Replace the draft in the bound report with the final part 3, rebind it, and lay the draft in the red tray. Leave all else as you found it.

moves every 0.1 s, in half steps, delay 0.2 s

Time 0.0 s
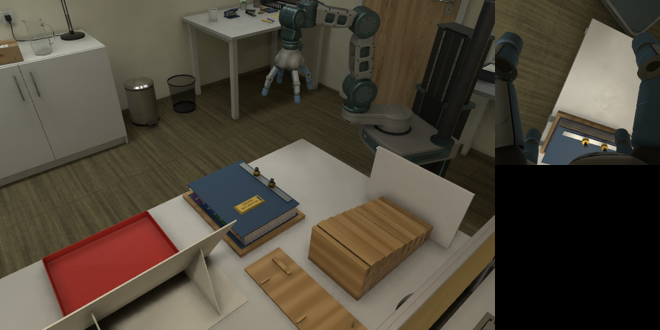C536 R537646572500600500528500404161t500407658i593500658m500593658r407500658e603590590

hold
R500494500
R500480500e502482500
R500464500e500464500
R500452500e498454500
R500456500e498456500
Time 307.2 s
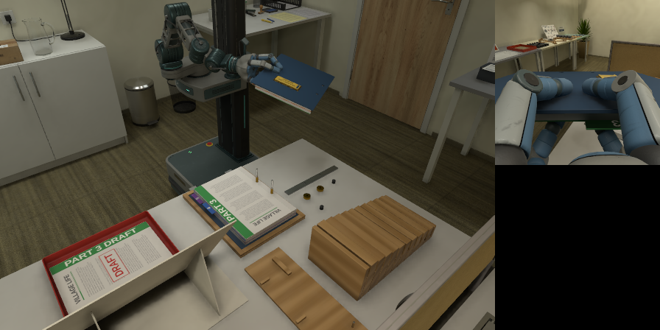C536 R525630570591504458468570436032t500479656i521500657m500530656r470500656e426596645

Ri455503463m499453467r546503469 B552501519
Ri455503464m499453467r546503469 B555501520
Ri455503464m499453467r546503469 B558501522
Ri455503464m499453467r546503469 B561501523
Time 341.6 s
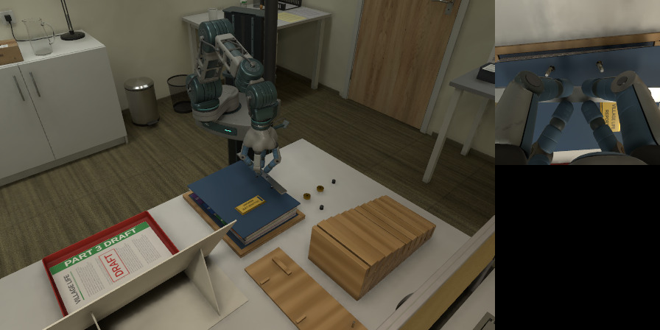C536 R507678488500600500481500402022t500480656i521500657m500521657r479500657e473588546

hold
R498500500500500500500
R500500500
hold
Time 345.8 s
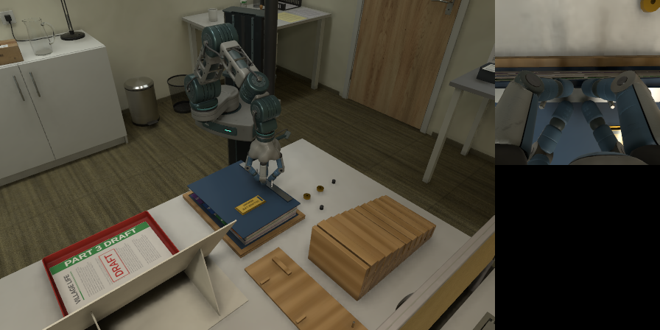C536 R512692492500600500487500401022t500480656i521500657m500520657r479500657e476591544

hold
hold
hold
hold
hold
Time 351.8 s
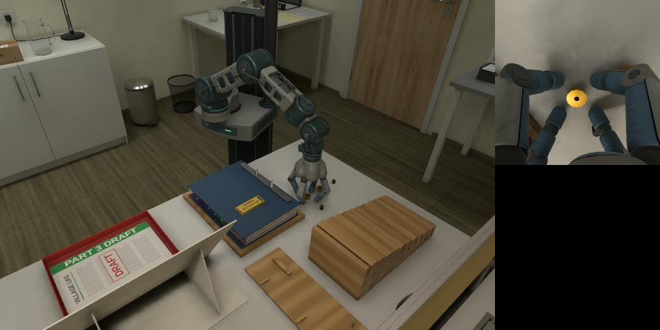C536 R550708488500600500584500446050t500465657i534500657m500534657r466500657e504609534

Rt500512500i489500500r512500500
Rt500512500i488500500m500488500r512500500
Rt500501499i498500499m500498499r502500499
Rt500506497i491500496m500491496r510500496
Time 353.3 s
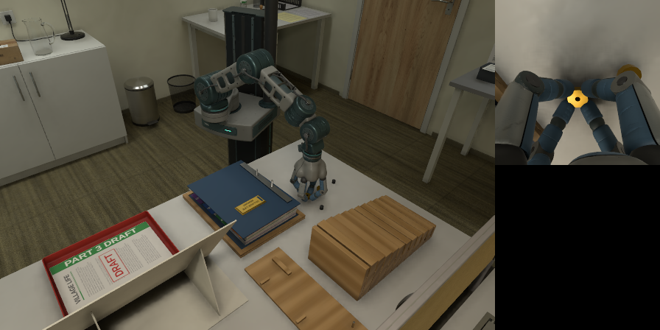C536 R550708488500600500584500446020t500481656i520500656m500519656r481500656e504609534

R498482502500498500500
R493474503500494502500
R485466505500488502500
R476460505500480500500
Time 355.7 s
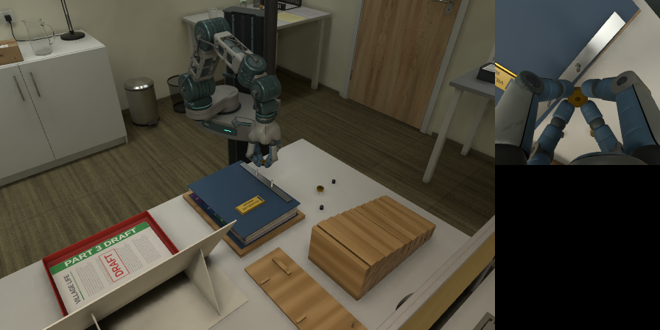C536 R511678498500600500585500553020t500481656i520500656m500519656r481500656e470589552

hold
R500500500500500500500
hold
hold
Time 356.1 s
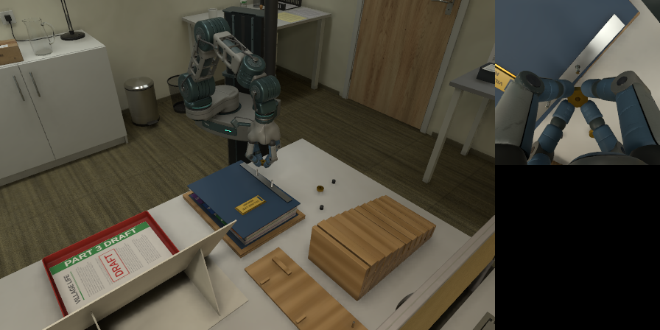C536 R511679498500600500585500553020t500481656i520500656m500519656r481500656e470589552

R494500501
R488504502
R481506506
R477508507
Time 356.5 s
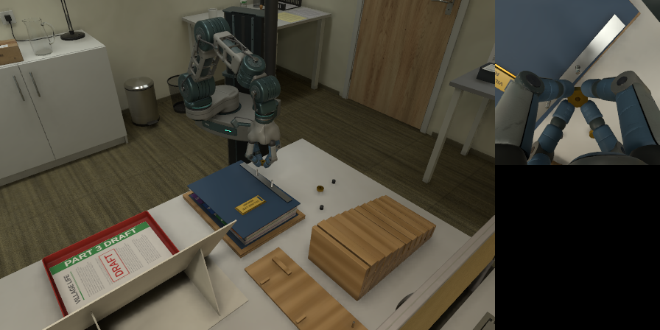C536 R511679499500600500584500554020t500481656i520500656m500519656r481500656e469589552

R481510506
R487512505
R494512501
R498512500
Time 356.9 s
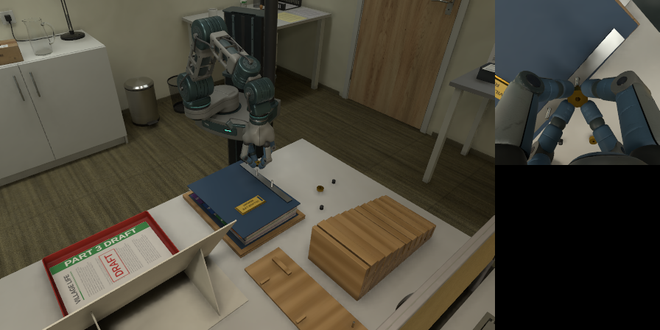C536 R506681500500600500585500553020t500481656i520500656m500519656r481500656e467588553

R500510500
R500506500
hold
hold
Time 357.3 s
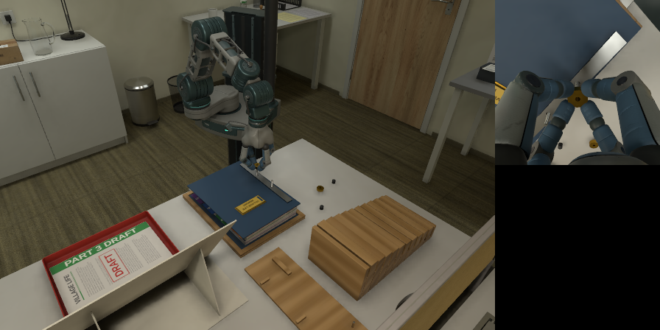C536 R506683500500600500585500553020t500481656i520500656m500519656r481500656e467589553

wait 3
R498502500
R498506500
R500506502
R502506502
R500508500
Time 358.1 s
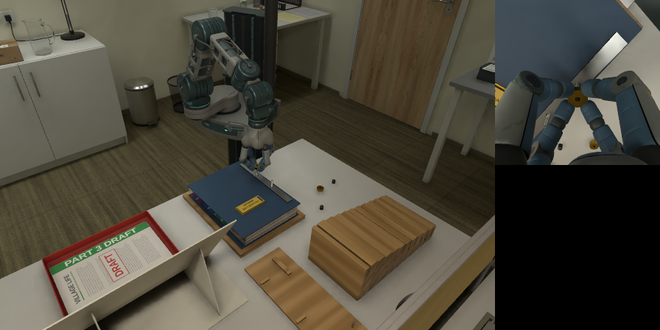C536 R506684500500600500585500553020t500481656i520500656m500519656r481500656e467589553

R500510500
R500510500
R500510500
R500510500
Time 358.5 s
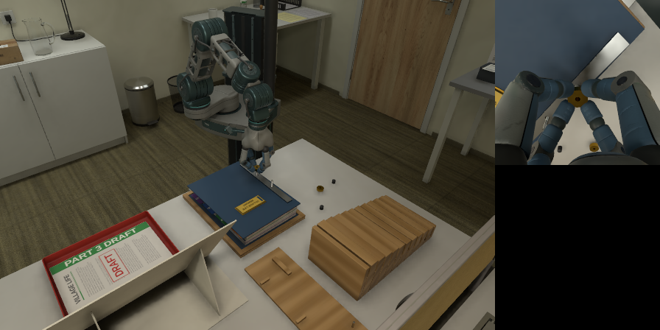C536 R506686500500600500584500553020t500481656i520500656m500519656r481500656e468589552

R500510500
R500510500
R500510500
R498510500
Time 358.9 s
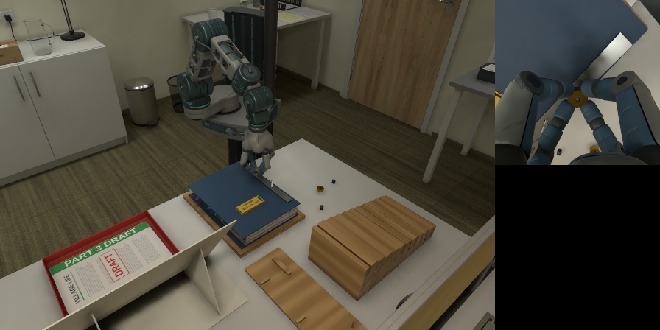C536 R506688500500600500585500553020t500481656i520500656m500519656r481500656e468590551

R498510500
R500508500
hold
hold
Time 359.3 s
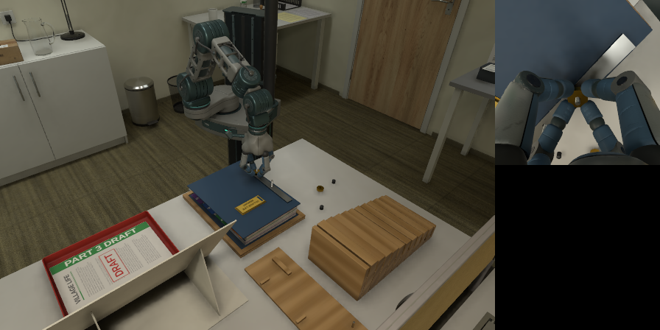C536 R506690500500600500585500553020t500481656i520500656m500519656r481500656e468590551

R500504502500544500500
R500502502500590500500t500511495i480501489m501480489r520501489
R502502502500612500500
R502502502500614500500
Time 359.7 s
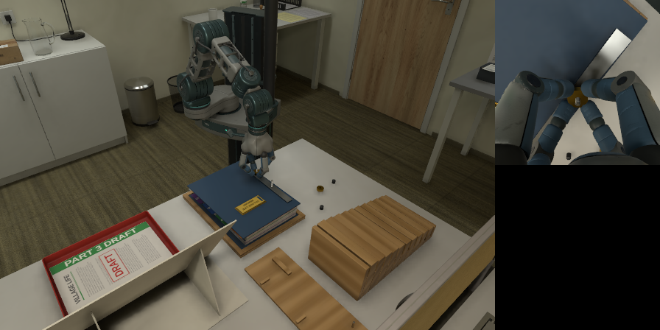C536 R506690500500600500594500535019t500481656i520500656m500519656r481500656e469590551

R502502502500614500500
R502502502500612500500
R502500502500612498500
R502500502500614498500i480501490r520501489
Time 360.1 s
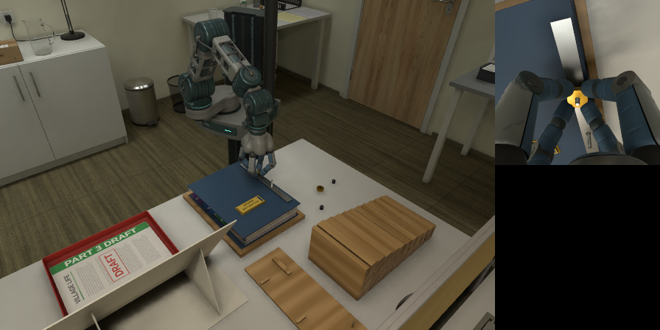C536 R506690500500600499590500456019t500481656i520500656m500519656r481500656e469589551

R502500502500614498500i480501490r520501489
R502500502502614500500i480501490r520501489
R502500502502612500500i480501490r520501489
R502500502500612500500i480501490r520501489e498502500
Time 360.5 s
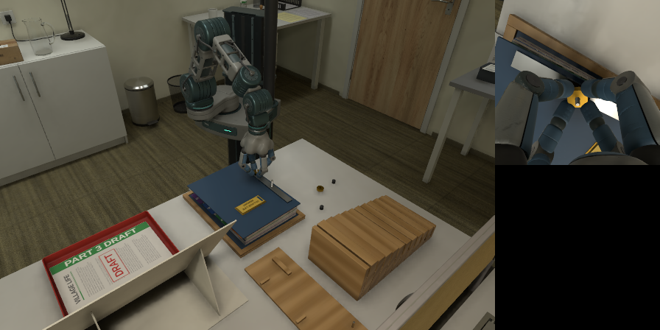C536 R506690500500600499530499405020t500481656i519500656m500519656r481500656e470588551

R502500502498612498500i480501489m501480489r520501489
R502500502498612498500
R502500502500612500500
R502500500500612500500
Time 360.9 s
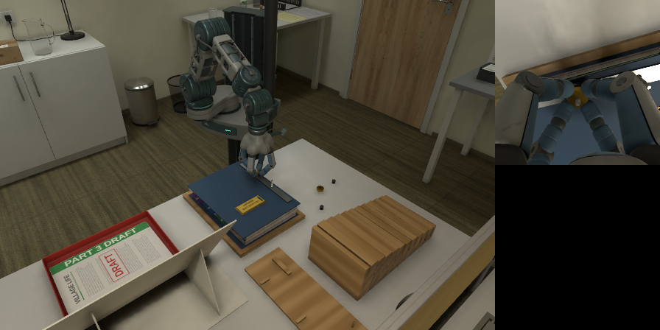C536 R506690500500600499451499413020t500481656i519500656m500519656r481500656e470588551

R502500500500614498500
R502500500500614498500i480501489r520501489
R502500500500612500500i480501489r520501489
R502500500500612500500i480501489r520501489
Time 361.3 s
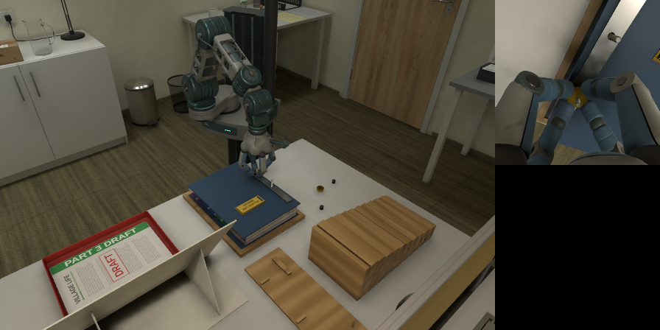C536 R506690500500600500403500476019t500481656i519500656m500519656r481500656e471587551

R502500500500612500500i480501489r520501489
R502500500500604500500t500508496i485501492m500485492r515501492
R502500500500566500500t500503499i495500498m500495498r505500498
R502498500500516500500t500499500i501500500m500501500r499500500
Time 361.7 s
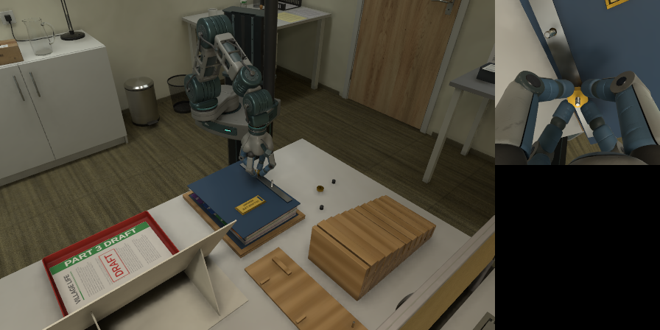C536 R506690500500600500415500553019t500481656i520500656m500519656r481500656e472586550

R502498500500456500500t500497500i503500500m500503500r497500500
R500500500500410500500t500496500i503500500m500503500r497500500
R500500500500388500500t500497500r497500500
R498500500500386500500t500499500
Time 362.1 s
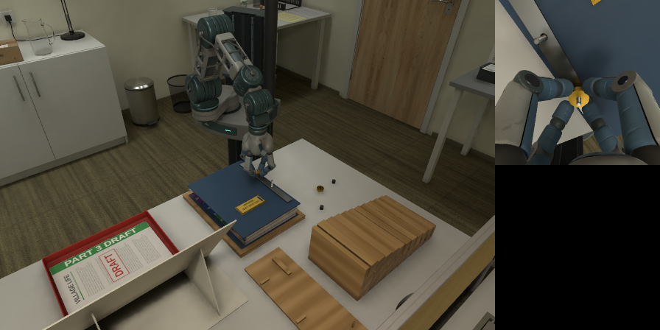C536 R506690500500600500414500551024t500479656i522500657m500522657r480500656e472586550

R500500500500386500500t500499500i502500500m500502500r497500500
R500500500500384500500
R500500500500384500500t500498501r498500500e490508502
R500500500500386500500t500498501i502500500m500502500r498500500
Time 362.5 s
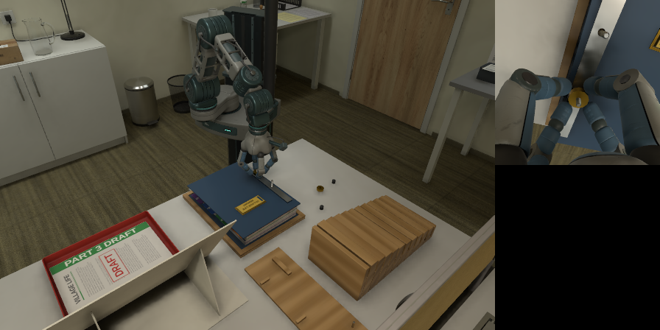C536 R506690500500600500404500472029t500477656i524500657m500524657r476500657e471587550

R498500500500386500500t500498501m500502501r498500501
R500500500500384500500t500498501i501500501
R500500500500384500500
R498500500500386500500
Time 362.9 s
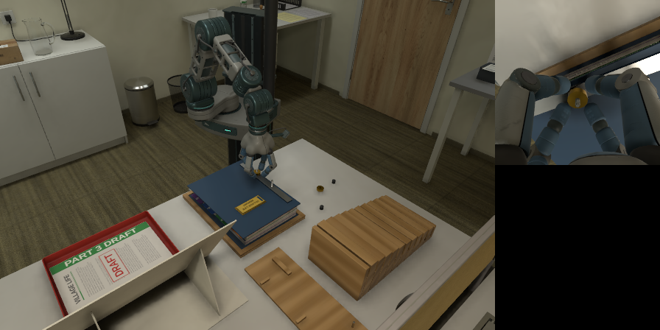C536 R506690500500600500457500410033t500474657i526500657m500526657r474500657e470588551

R500500500500386500500
R500500500500384500500
R500498500500384500500
R500500500500386500500
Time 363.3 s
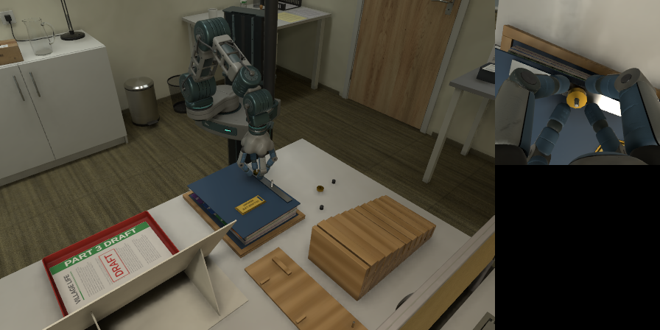C536 R506690500500600500538499407035t500473658i526500658m500527658r473500658e470588551

R500500500500386502500
R500500500500384502500
R500500500500384500500
R500500500500386500500
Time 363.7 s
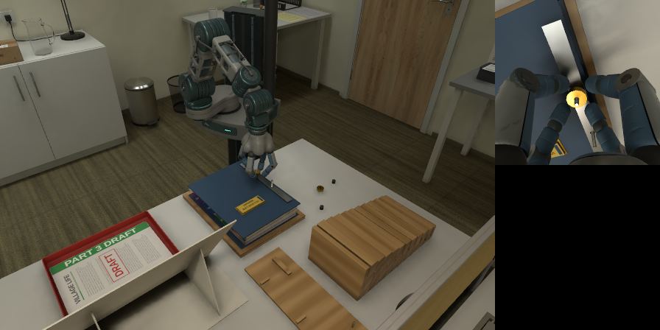C536 R506690500500600500594500466035t500473658i526500658m500527658r473500658e469589551

R500500500498386500500
R500500500498386500500
R500500502500384500500e494508503
R500498500500384500500
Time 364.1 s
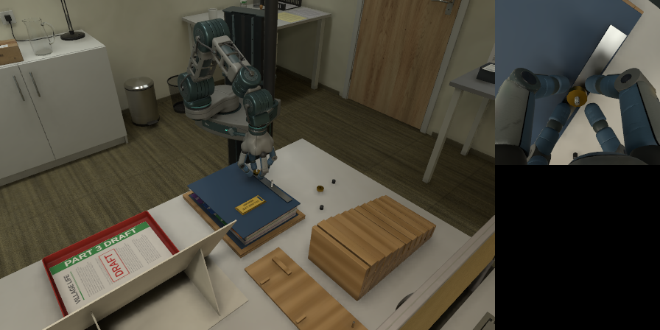C536 R506690500500600499583500555035t500473658i526500658m500527658r473500658e469589551

R498500500500386500500
R500500500500386500500
R500500500500384500500
R500498500498392500500
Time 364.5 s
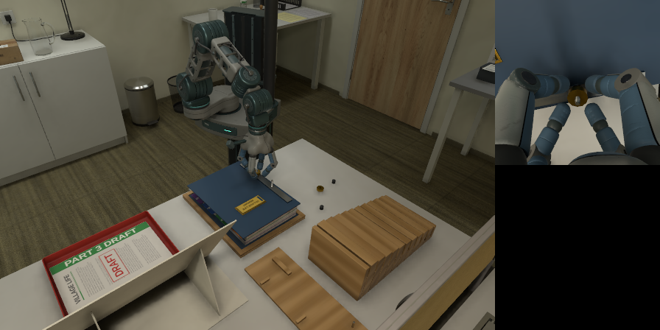C536 R506690500500600500525500597035t500473658i526500658m500527658r473500658e468591551

R500500500498432500500
R500500500500474500500
R500500500
hold
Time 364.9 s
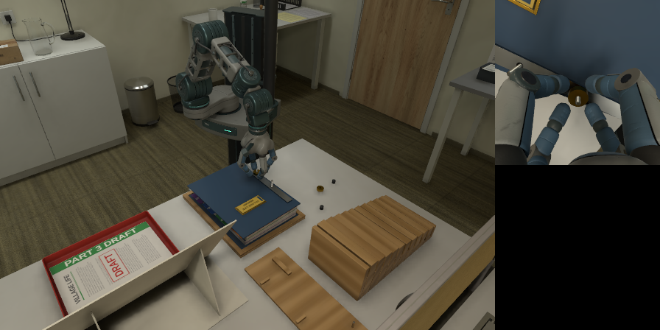C536 R506690500500600500464500593035t500473658i526500658m500527658r473500658e468591551

hold
Rt500505500i494500500m500495500r505500500
R500500500500502500500
R500500500500504500500t500505500i494500500m500495500r505500500
R500500500500512500500t500505500i494500500m500495500r505500500
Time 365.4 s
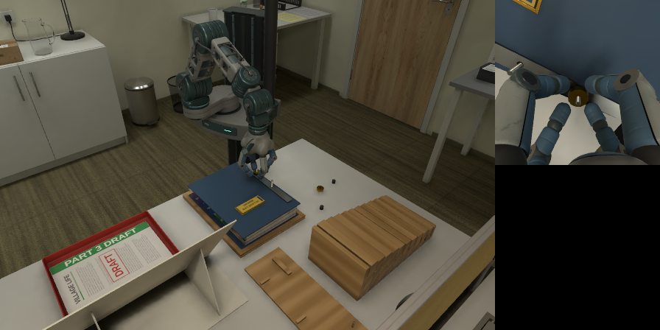C536 R506690500500600500464500593031t500475658i524500658m500525658r475500658e468591551

R500500500500546500500t500505500i499500499m500495500r505500500
R500500500500584500500t500501499i497500498m500498499r501500499
R500500500500606500500t500506496i489500494m500491495r508500495
R500500500500614500500t500511494i480500490m500483491r516500491
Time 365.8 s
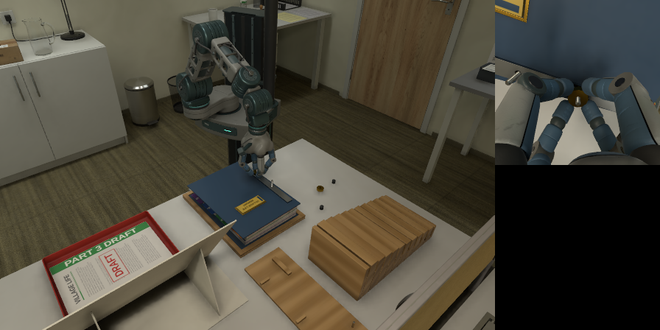C536 R506690500500600500496500600022t500480658i522500658m500521658r480500658e468591551

R500498502500616500500t500514492i476500487m500478487r521500488
R500498502500616500500m500479488r520500489
R500498502500616500500t500513493m500480489r519500490e500502500
R502496502500616500500
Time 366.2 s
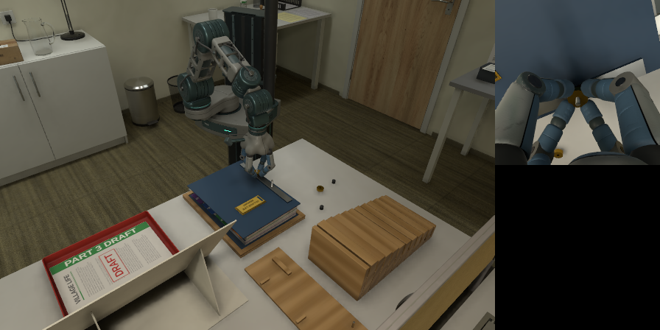C536 R506690500500600500563500578019t500481656i519500657m500519656r482500656e469590551

R502496502500614500500
R502498502500614500500i478500488
R502496502500616500500
R502496502500616498500
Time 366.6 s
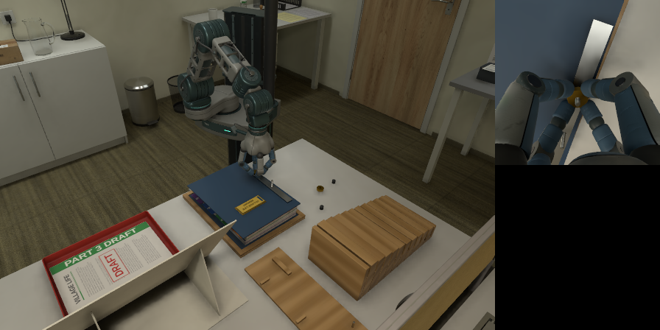C536 R506690500499600500600501505019t500481656i519500657m500519656r482500656e469590551

R502496502500614498500
R502496502500614498500
R502496502500616500500
R502496502500616500500
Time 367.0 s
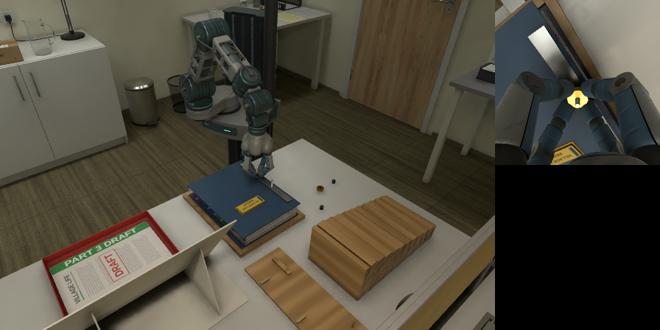C536 R506690500500600500563500423019t500481656i519500657m500519656r482500656e470589551

R502496502500614500500e498502500
R502496502500614498500
R502496500500616498500
R502496500500616500500
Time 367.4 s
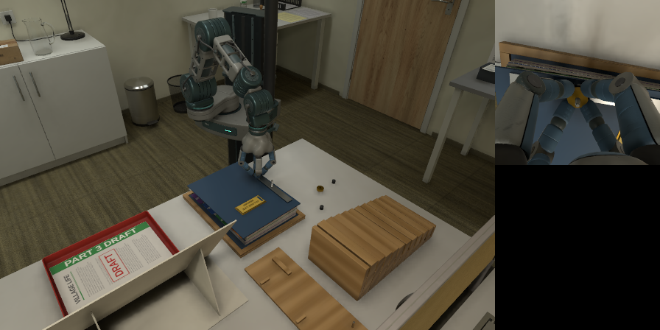C536 R506690500499600500495500400019t500481656i519500657m500519657r482500656e470589551

R502496500500614500500
R502496500498614498500
R502496500498616498500
R502496500500616500500
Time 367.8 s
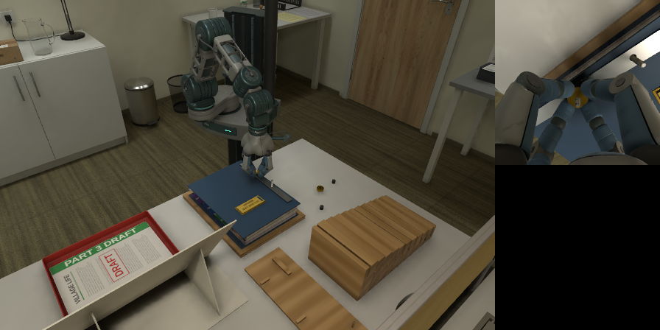C536 R506690500500600500423500436019t500481656i519500657m500519657r482500656e471588550

R502496500500616500500
R502496500498616500500
R502496500498616500500
R502496500500608498500t500509496i483500492m500484492r515500493
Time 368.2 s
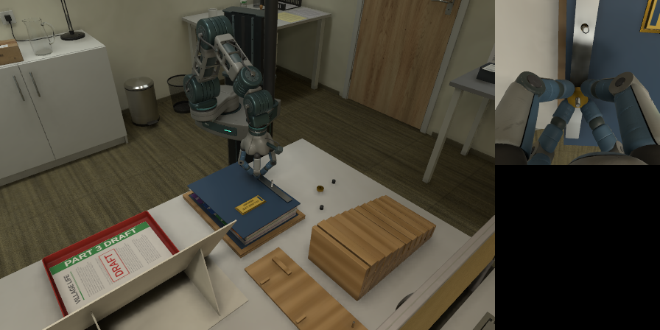C536 R506690500500600500401500515019t500481656i519500657m500519657r482500656e472587550

R502496500500568498500t500503499i494500498m500495498r505500498
R502496500500516500500t500499500i501500500m500501500r499500500
R502496500500456500500t500497500i503500500m500503500r497500500
R500496500500410500500t500495499i504500499m500504499r495500499
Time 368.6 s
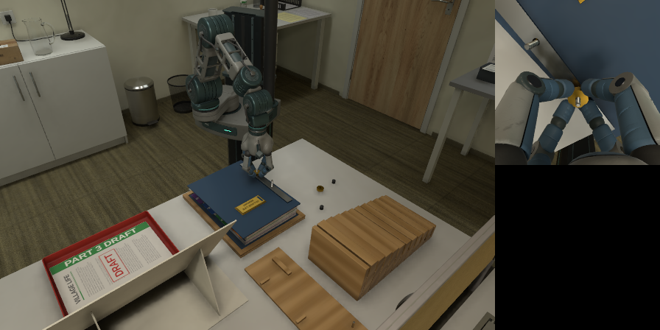C536 R506690500500600500427500569020t500481657i520500658m500520657r481500657e472586551

R498498500500388500500t500496500m500503499r496500500e490508500
R500500500500384500500i502500499r497500500
R498500500500384500500
R500500500500384500500t500499500i502500500m500501500r498500500
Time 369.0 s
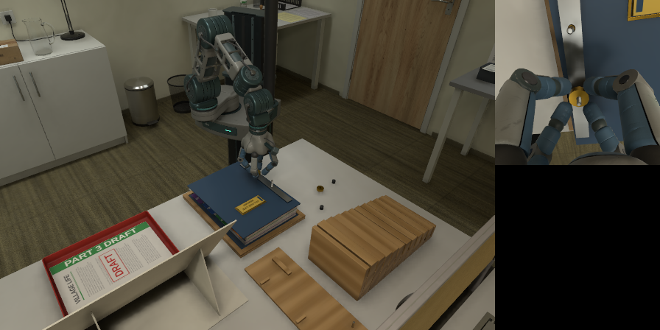C536 R506690500500600500401500513029t500476656i524500657m500524657r477500656e472587551

R500500500500386500500t500498501m500502501r498500501
R498500500500386500500r498500501
R498500500500384500500t500498501r498500501
R500500500500384500500
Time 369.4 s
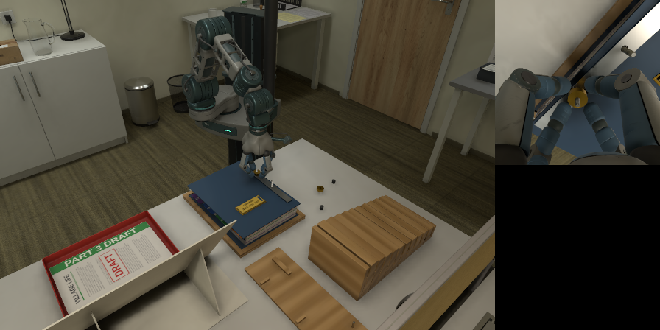C536 R506690500500600500424500435032t500475657i526500657m500525657r475500657e471588551

R500500500500386500500i501500500
R500500500500386500500
R500500500500386502500
R500500500500384502500
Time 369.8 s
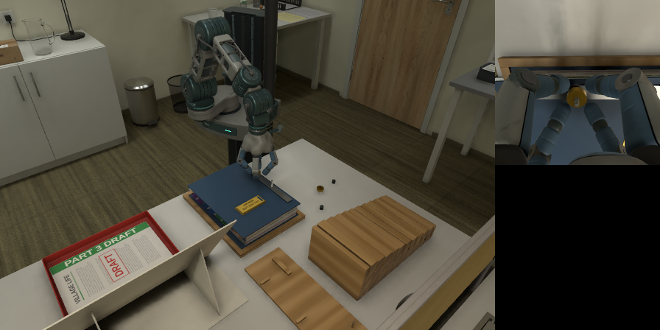C536 R506690500500600500497500400034t500474657i526500657m500526657r474500657e470588551

R500500500500384500500
R500500500500386500500
R500500500500386500500
R500500500500384500500
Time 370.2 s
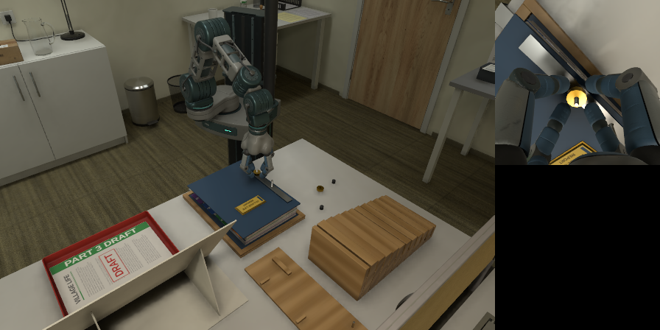C536 R506690500500600500572500431034t500474657i527500657m500526657r474500657e470589551

R500500500500384500500
R500500502500386500500e494508501
R500500502500386502500
R498498500500386500500
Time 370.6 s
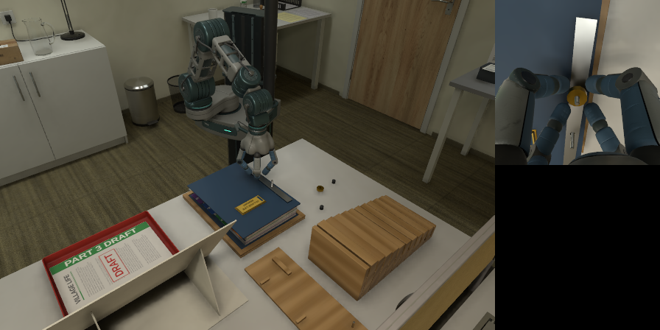C536 R506690500500600500600500507034t500474657i527500657m500526657r474500657e469589551

R502500500500384500500
R500500500500384500500
R498500500500386500500
R500500500500386500500
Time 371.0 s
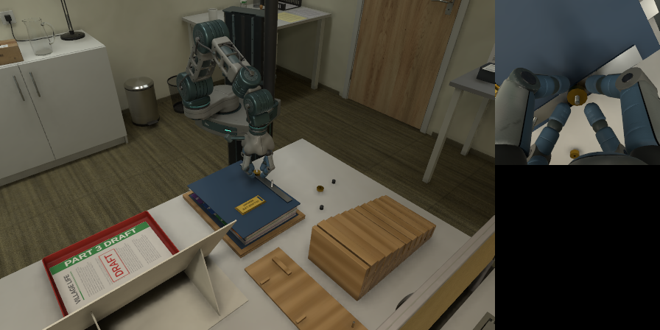C536 R506690500500600500562500579034t500474657i527500657m500526657r474500657e469590551

R500500500498384500500
R500498500498392500500
R500498500500432500500
R500500500500474500500
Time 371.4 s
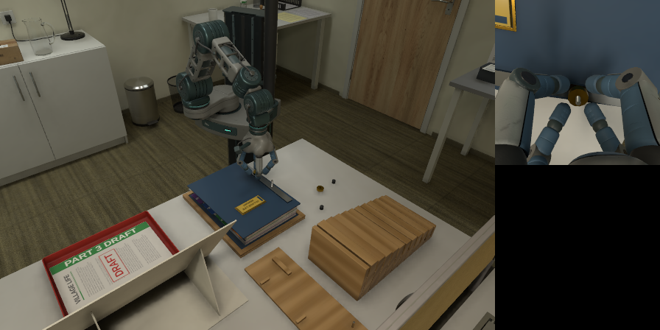C536 R506690500500600500484500599034t500474657i527500657m500526657r474500657e468591551

hold
hold
hold
Rt500510500i490500500m500495500r505500500
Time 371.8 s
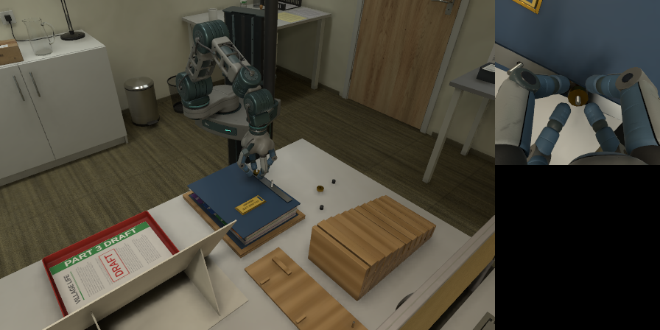C536 R506690500500600500464500593034t500474657i527500657m500526657r474500657e468591551

R500500500502502498500
R500500500502504498500t500505500i494500500m500495500r505500500
R500500500500512500500i501500500m500495500r505500500
R502500502500546500500t500499499m500495500r505500500
R502500500500584500500t500506498i493500497m500495498r504500498
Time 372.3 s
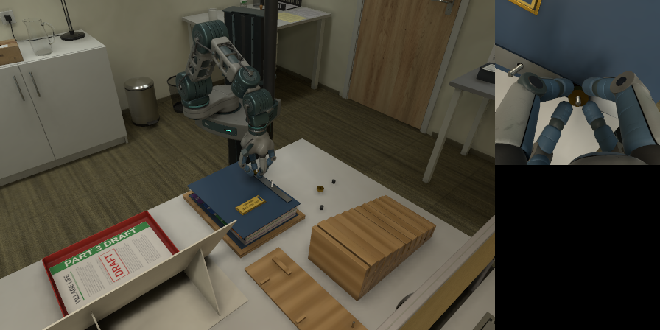C536 R506690500500600500466500594024t500480658i521500658m500522658r478500657e468591551

R498500500500606500500t500512496i483500493m500489494r511500494
R498500500500614500500t500516492i476500488m500481488r518500489e498504500
R500498500502616500500t500516492i477500488m500479488r520500489
R500498502502616500500r519500489
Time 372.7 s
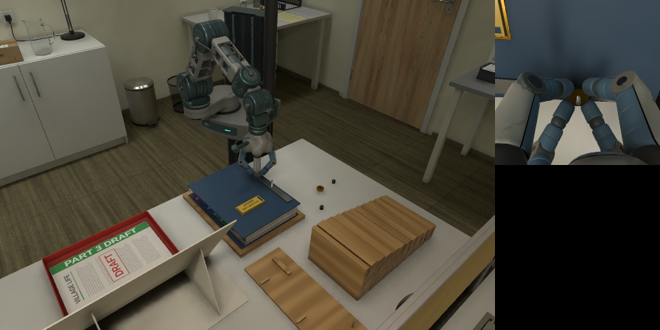C536 R506690500500600500516500599020t500481658i521500657m500520658r482500657e468590551

R500498502500614500500
R500498502500614500500
R500498502500616500500
R502498502502616500500
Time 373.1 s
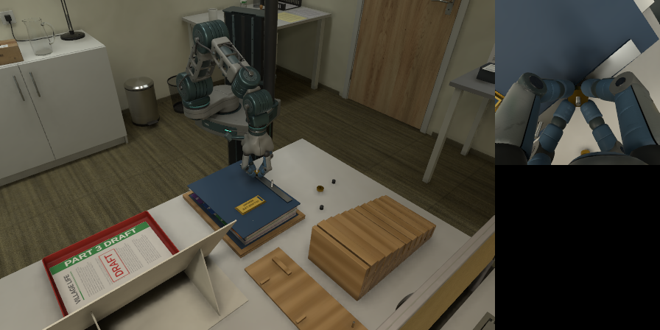C536 R506690500500600500584500554018t500482657i520500657m500519657r482500656e468590551

R502498502502616500500
R502498502500614500500
R502496502500614500500
R502496502500616500500
